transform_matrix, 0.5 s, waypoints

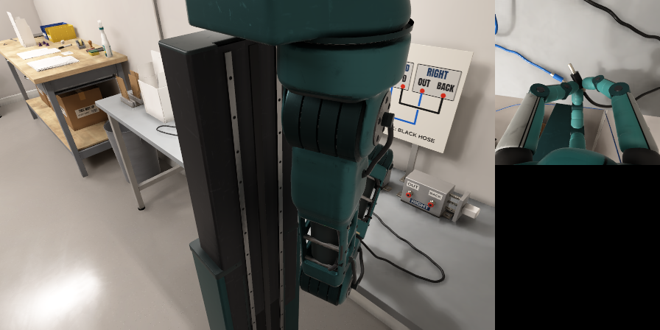R -94 310 960, -9 10 -99, 93 -34 -12, 4, tips 0 -7 149, 15 9 151, -5 3 148. Base. Camera 318 -292 1575, -68 48 -55, 61 79 -7
matrix: 0.350 0.932 -0.094 -0.094 0.935 -0.341 0.101 0.310 0.062 -0.123 -0.990 0.960; gripper: 0.004; thumb: 0.000 -0.007 0.149; index: 0.015 0.009 0.151; middle: -0.005 0.003 0.148
base: 0.000 0.000 0.000

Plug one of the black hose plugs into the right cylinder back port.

matrix: 0.350 0.933 -0.085 -0.101 0.935 -0.341 0.101 0.310 0.065 -0.115 -0.991 0.959; gripper: 0.030; thumb: 0.000 0.017 0.131; index: -0.024 -0.013 0.119; middle: 0.022 -0.013 0.121
base: -0.066 0.000 -0.002
